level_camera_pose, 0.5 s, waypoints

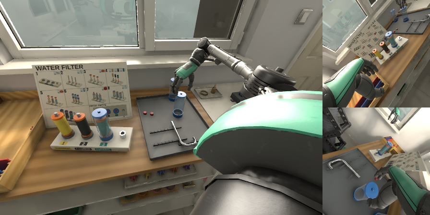R 126 365 580, 0 100 1, -88 0 -48, 67, tips 15 6 124, 24 87 126, 6 88 125, -10 40 66, -21 39 59. L -439 281 130, 1 100 0, -16 0 -99, 50, tips 15 -14 124, 21 -79 125, 4 -79 125, -12 -80 122, -27 -82 109. Base. Head -45 37. Camera 542, 3 64 77, 100 -5 0
R531591395500600501412500452067t500500500i500500500m500500500r500500500l500500500 L390570282501600500484500401050t500500500i500500500m500500500r500500500l500500500 B500500500 E500500

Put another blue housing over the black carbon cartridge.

R531600397499600501413500451067t500500501l500501499 Lm500499500l500499500
